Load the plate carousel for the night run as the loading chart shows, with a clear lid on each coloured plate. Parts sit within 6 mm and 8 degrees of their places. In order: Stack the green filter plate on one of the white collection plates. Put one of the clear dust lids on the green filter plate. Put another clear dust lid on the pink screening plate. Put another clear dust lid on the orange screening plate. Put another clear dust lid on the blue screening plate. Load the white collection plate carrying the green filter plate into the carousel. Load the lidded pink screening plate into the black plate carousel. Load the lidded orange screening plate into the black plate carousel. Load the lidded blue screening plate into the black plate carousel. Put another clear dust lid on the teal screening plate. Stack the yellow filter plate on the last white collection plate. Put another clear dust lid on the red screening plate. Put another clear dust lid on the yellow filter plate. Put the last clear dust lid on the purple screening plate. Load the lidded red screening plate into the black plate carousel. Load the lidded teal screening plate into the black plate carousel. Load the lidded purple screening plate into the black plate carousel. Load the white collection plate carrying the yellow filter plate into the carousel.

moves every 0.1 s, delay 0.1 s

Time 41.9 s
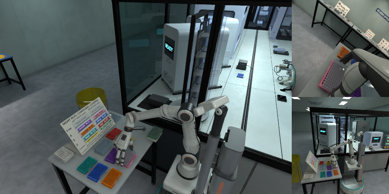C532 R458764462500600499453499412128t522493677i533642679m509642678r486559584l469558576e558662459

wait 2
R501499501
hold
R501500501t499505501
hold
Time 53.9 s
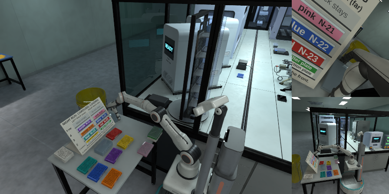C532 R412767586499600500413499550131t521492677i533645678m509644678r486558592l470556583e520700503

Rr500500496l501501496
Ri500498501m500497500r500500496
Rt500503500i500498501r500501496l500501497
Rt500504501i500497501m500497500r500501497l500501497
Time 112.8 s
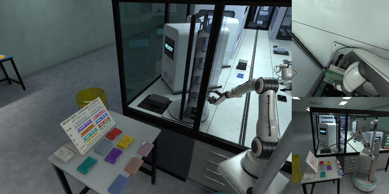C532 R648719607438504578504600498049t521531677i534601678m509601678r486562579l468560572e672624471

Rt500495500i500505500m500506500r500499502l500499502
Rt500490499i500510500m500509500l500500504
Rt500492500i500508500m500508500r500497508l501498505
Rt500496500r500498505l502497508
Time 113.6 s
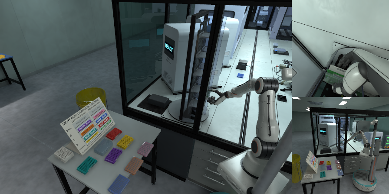C532 R648719607438504578504600498068t521522677i534611678m509611678r486558592l469557582e672624471

hold
Rl501499502
R501498498
R508497494
R515496490
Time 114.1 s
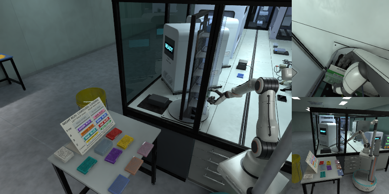C532 R650719607438504578504600498068t521522677i534611678m509611678r486557594l470556584e673623470

R519494488500498501500
R518492490500495501500
R512488496501493502500
R503486501502491503500
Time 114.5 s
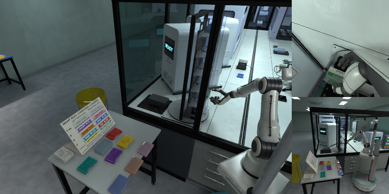C532 R657715603434503575502600498068t521522677i534611678m509611678r486557593l470556584e676623468

R497489503502493502500
R494494504501496501500
R492496504
R492498504
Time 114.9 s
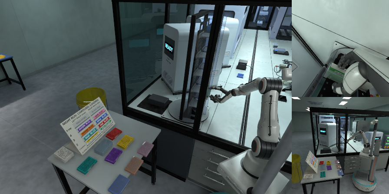C532 R654712605428501570500600500068t521522677i534611678m509611678r486557594l470556584e677624470

R493499503
R495499501
R497499500
hold
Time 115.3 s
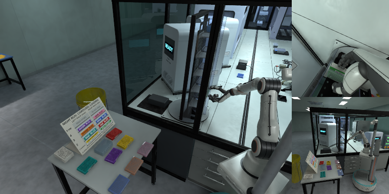C532 R652712606428500570500600500068t521522677i534611678m509611678r486557594l470556584e676625471

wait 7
R499498498
hold
hold
hold
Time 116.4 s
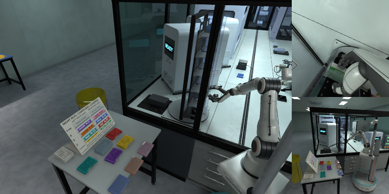C532 R652712606428500570500600500068t521522677i534611678m509611678r486557594l470556584e676625471

R501499498
R502499497
R501499496
R499499497
R495499500
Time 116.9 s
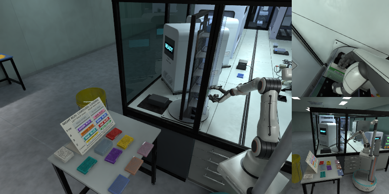C532 R652712605428500570500600500068t521522677i534611678m509611678r486557594l470556584e676624470

R491498504
R489498505
R490499505
R491499504
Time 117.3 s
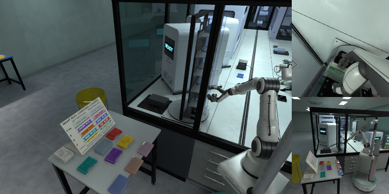C532 R648712608428500570500600500068t521522677i534611678m509611678r486557594l470556584e675625472

R493499503
R496498501
hold
hold
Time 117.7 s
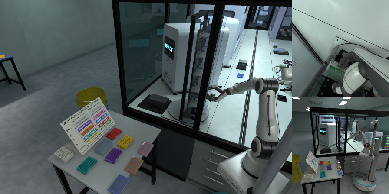C532 R646712609428500570500600500068t521522677i534611678m509611678r486557594l470556584e674625472

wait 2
R510499493t500505500i500495500m500495500
R521499486
R534498479t500505500m500495500
R540499472500499500500t500504500i500496500m500495500
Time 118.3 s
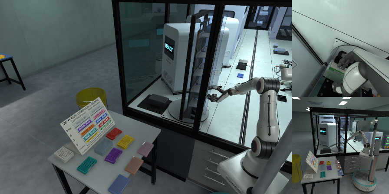C532 R652712605429500570500600500059t521526677i534606678m509606678r486557594l470556584e677624469

R536500463498498499500t500504500i500496500
R524501455496497498500t500499500i500501500m500501500
R502502450494496497500t500506499i500498500m500498499r500500499l500500499
R482503446492495495500t500501500i500499500m500499500r499500500l500500501
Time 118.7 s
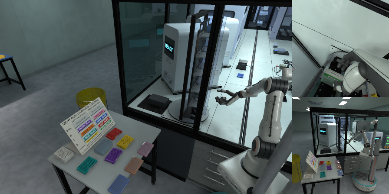C532 R666713588427505568502600496054t521528677i534604678m509604678r486557593l470556584e680618459

R471503447491494495500t500504500m500498500l501500500
R470503448491494495500t500510498i499495499m500495499r500501496l501501497
R471504448492495495500t500502500i500499500m500499500r501500500l501500500
R472503447493495496500t500497501i500501501m500501501r500500501l500500501
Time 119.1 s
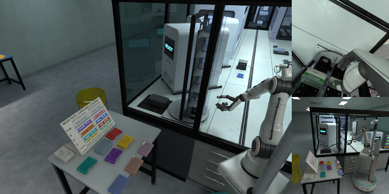C532 R655715565423518561511598484041t522537675i533600677m509599677r486558591l470556582e673610443

R472504446493495496500m500503501
R471505447492494496500l500500501
R470505449492494496500
R469505450492494497500
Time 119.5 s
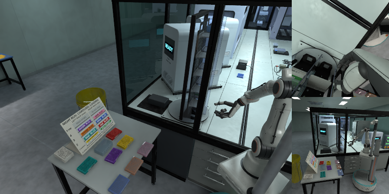C532 R641718538421531554519595473049t521531677i533602678m509602678r486557594l470556585e667606426

R466505451491493497500
R463505453490492497500
R460506457491493496500
R457507462492494496500
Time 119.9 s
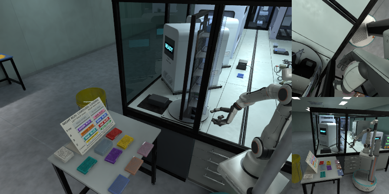C532 R627721519419540544525590464049t522531677i533602678m509602678r486557594l470556585e666606412

R452509468493495497500
R448512475495496497500
R445514483498499499500
R443514488501501500500
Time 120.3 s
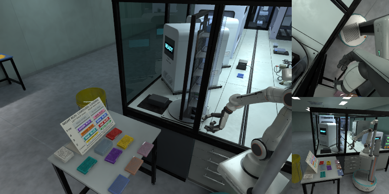C532 R606726506420548537532585459049t521531677i533602678m509602678r486557594l470556585e667606412

R443515490502502501500
R444515491504503502500
R443516489505504503500
R443516485506505504500
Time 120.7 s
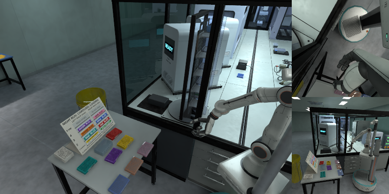C532 R580733502422545544529588461049t522531677i533602678m509602678r486557594l470556585e662606422

R446517482506506504500
R447518479507506504500
R447519477509506504500
R447518475510507504500
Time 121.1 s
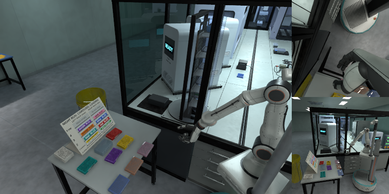C532 R556741495426535557520593469049t522531677i533602678m509602678r486557594l470556585e646609429

R446516474512507505500
R445515475513507506500
R447517476512506506500
R451518477511506506500
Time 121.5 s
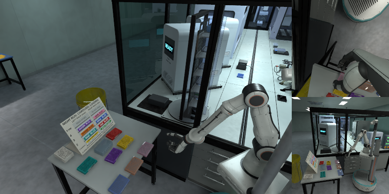C532 R533749486432518571511598485050t522531677i533602678m509602678r486557594l470556585e620619427

R458519479509505506500
R466519482507503505500
R474518488505502504500
R480516493504501503500
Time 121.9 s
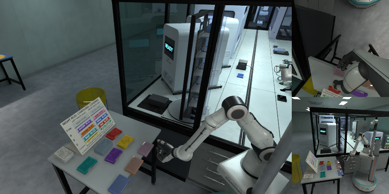C532 R515758478438503579502600498050t522531677i533602678m509602678r486557594l470556585e602633421

R488511498
R493507500500499501500
hold
hold
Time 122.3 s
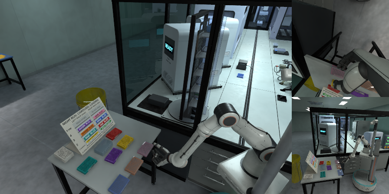C532 R511761478439500579500600500050t522531677i533602678m509602678r486557594l470556585e597638421

hold
hold
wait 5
R501499501
R501499502
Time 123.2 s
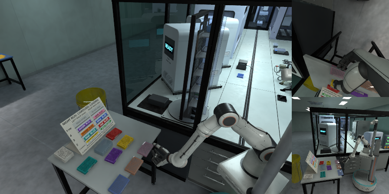C532 R511761478438500579500600500050t522531677i533602678m509602678r486557594l470556585e597638421

hold
hold
hold
R502508500t500507499i500494499m500495500
R503517500500499500500
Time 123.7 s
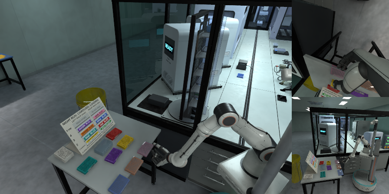C532 R511761478438500579500600500049t522531677i533602678m509602678r486557594l470556585e597639421

R502522501t500506500i500494500m500495500
R499522502t500499500i500501500m501500500
R493515505500499500500t500505499i500498500m500497499r500500499l500500499
R487506508t500501500m500498500r500499500l501500500
